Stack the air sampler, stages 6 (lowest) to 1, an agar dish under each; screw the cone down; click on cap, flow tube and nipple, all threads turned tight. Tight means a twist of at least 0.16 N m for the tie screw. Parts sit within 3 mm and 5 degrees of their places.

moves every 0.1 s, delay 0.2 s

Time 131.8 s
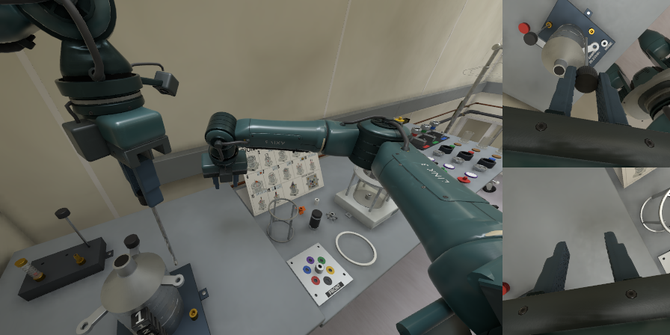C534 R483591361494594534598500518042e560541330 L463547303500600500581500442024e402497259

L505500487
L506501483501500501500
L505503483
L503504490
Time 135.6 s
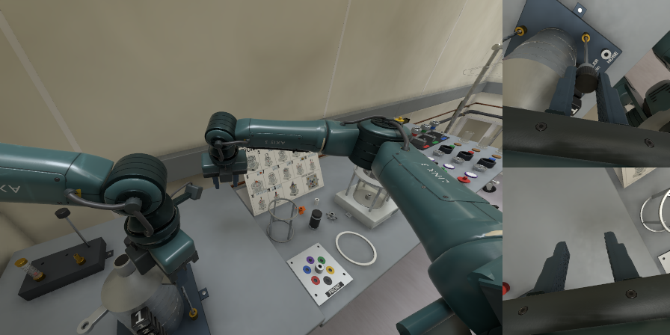C534 R483591361494594534598500518042e560541330 L466591297499600500573501431024e401511269

L500501500499560500500e497511503
L500501500499559500500
L500501500499560500500
L500501500499560500500e497509502
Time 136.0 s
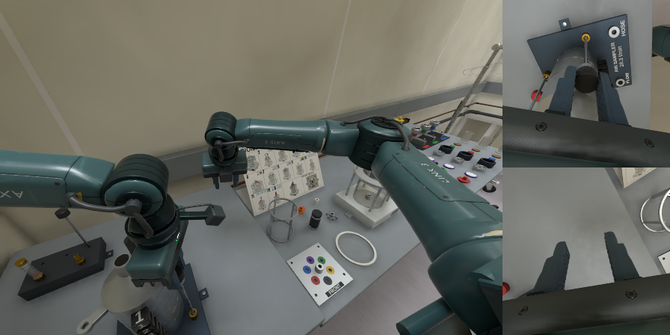C534 R483591361494594534598500518042e560541330 L466591296498600501493501400024e399516270

L500501500499560500500
L500501501499559500500
L500500501499559500500e498507501
L500500501500560500500
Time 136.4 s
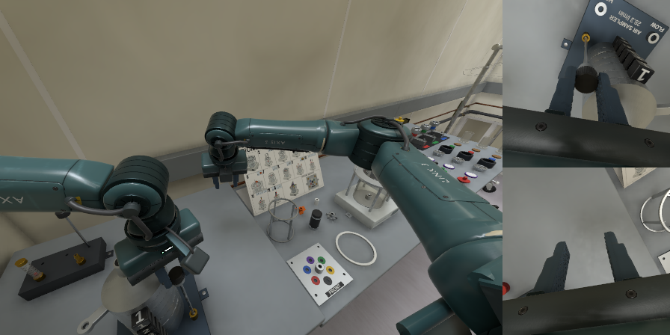C534 R483591361494594534598500518042e560541330 L466591296498600502418500442024e398520271

L500500501500560500500
L500500501500560500500e499508501
L500500501500559500500
L500500501500555500500
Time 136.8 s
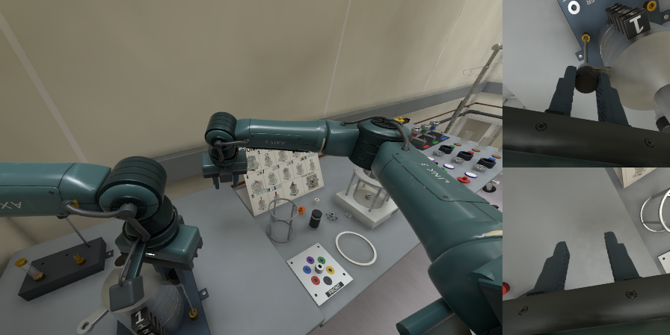C534 R483591361494594534598500518042e560541330 L466591296499600503404499527024e396524271

L500498501500535500500
L500496501500513500500
hold
hold
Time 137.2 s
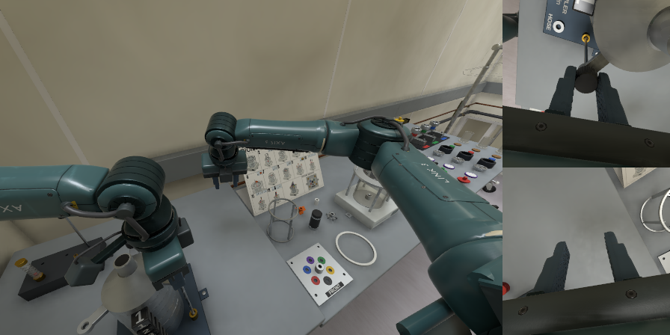C534 R483591361494594534598500518042e560541330 L466591296500600503446498584024e395527271

L500500500500500500500
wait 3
L500498500500498500510
L500497501500492500508
L500498501500473500500
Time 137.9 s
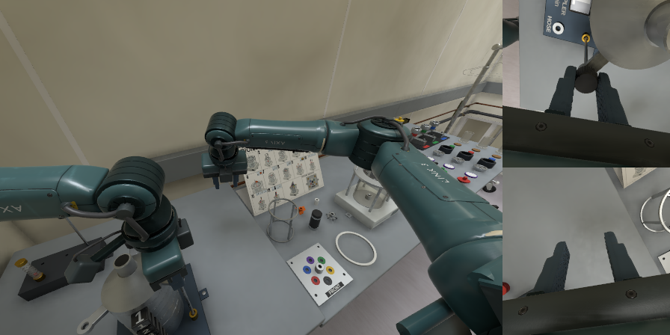C534 R483591361494594534598500518042e560541330 L466591296500600503449498586024e395527271

L500502500499453500500
L500503500498443500500e504493501
L500501500499441500500
L500500499500441500500
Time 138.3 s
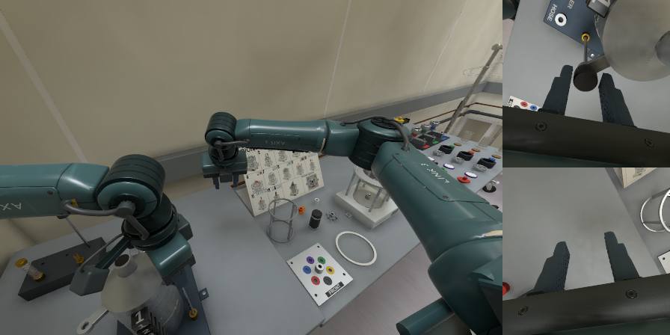C534 R483591361494594534598500518042e560541330 L466591297500600502420498560032e395526271

L500500499500441500500
L500500500500440500500e503491499
L500500500500441500500
L501500500500441500500
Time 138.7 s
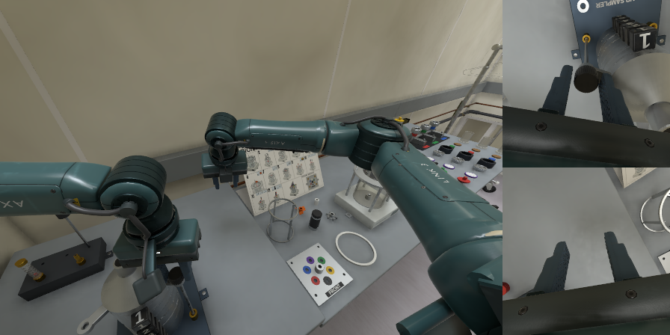C534 R483591361494594534598500518042e560541330 L466591296500600502403500477032e396523271

L500500500500441500500e502490498
L500500500500441500500
L500500500500441500500
L500500500500441500500e504490498
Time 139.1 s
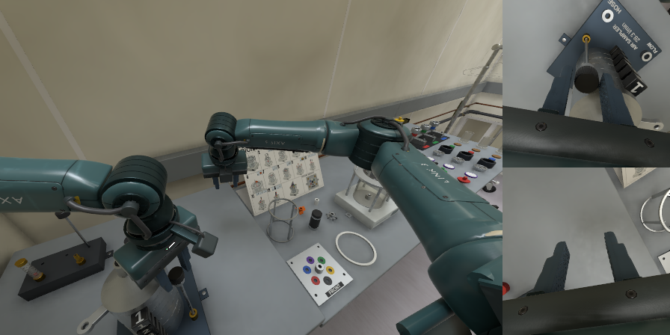C534 R483591361494594534598500518042e560541330 L466591297500600502455501411032e398519270

L500500500500441500500
L500500500500440500500
L500500500500440500500e505488498
L500500500500441500500
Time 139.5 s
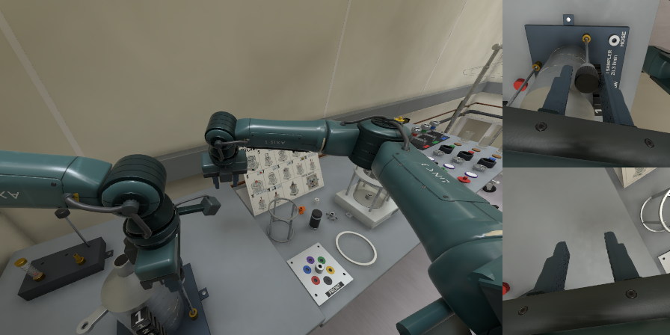C534 R483591360494594534598500518042e560541330 L466591297500600502540502408032e399515270

L500500499500441500500
L500500500500441500500e507486497
L499500500500441501500
L500500500500441501500
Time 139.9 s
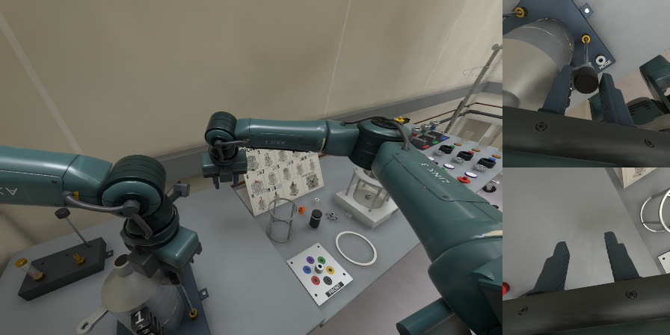C534 R483591361494594534598500518042e560541330 L466591297500600502596501473032e401510269

L500500500500441500500
L500500500500441500500
L500500500500441500500e512483496
L500500500500441500500
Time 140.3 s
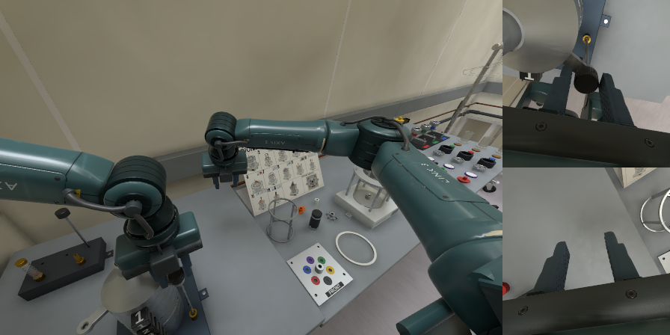C534 R483591361494594534598500518042e560541330 L466591297499600502582500557032e405504267

L500500500500445500487
L500500500500467500500
L500500500500494500500
L500499500500525500500
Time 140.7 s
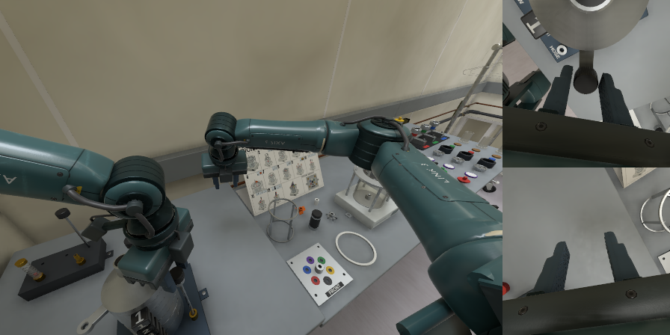C534 R483591361494594534598500518042e560541330 L466591297500600502511498599028e410497266

L500499500500548500500
L500499500500557500492
L500499500500558500500
L500499500500559500500e491514503
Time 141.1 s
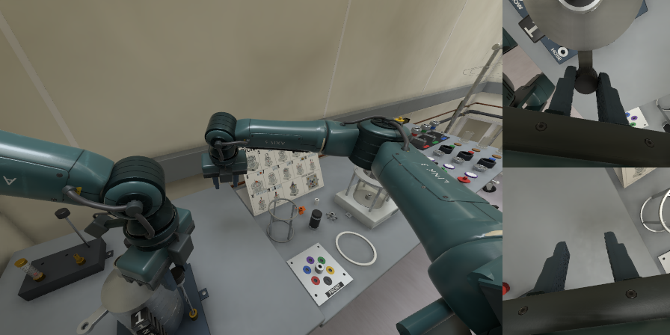C534 R483591360494594534598500518042e560541330 L466591296499600502537499593025e408500266

L500499500500559500500
L500499500500559500500
L500499500500559500500e493511502
L500499500500559500500
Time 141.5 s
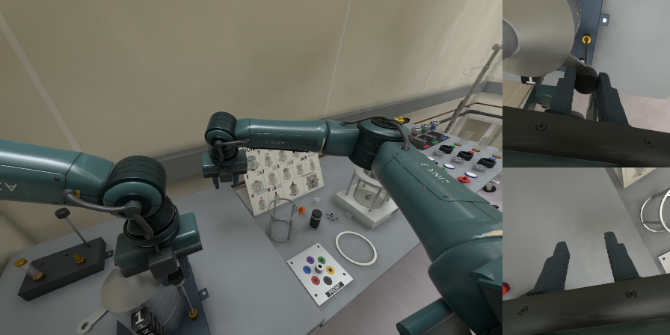C534 R483591360494594534598500518042e560541330 L466591296499600502595500531024e403506268

L500499500499560500500
L500499500499560500500e493512502
L500499500500559500500
L499499500500559500500e495509501
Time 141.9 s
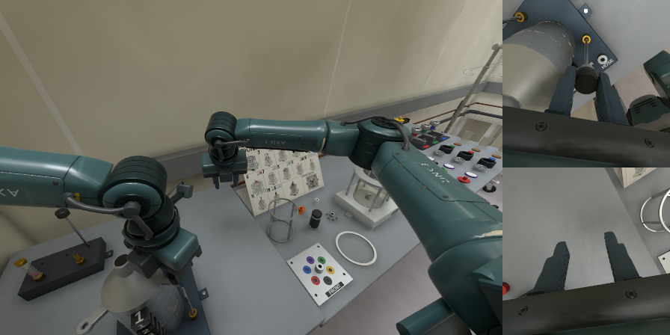C534 R483591361494594534598500518042e560541330 L466591296499600502585502447024e400512269

L499499500499559500500
L499499500499559500500
L499499500499559500500e497509501
L499499501499560500500
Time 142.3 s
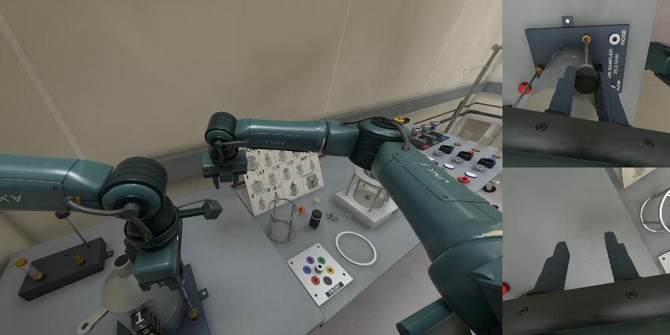C534 R483591361494594534598500518042e560541330 L466591296499600502513502401024e398517270

L499499501499559500500
L499499501500559500500e498507501
L500499501500559500500
L500499501500559500500
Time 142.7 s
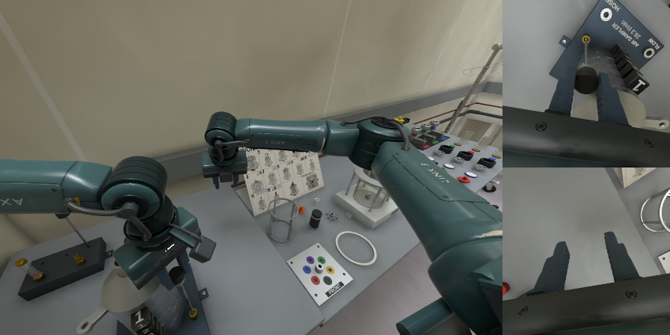C534 R483591361494594534598500518042e560541330 L466591296500600502432501427024e397521271

L500499501500559500500e499506501
L500499501500559500500
L500499501500560500500
L500499501500560500500e500505501
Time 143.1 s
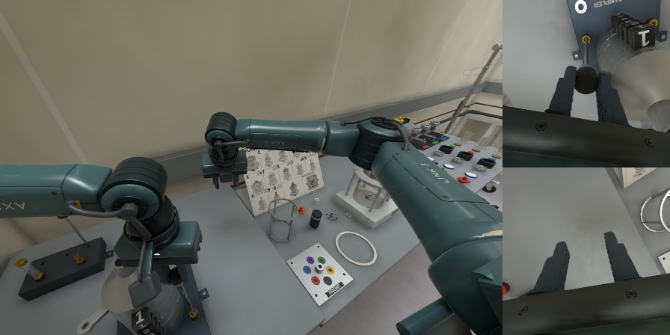C534 R483591361494594534598500518042e560541330 L466592296500600502400500505024e396525271

L500499501500555500500
L500499501500534500500
L501499501500513500500
hold
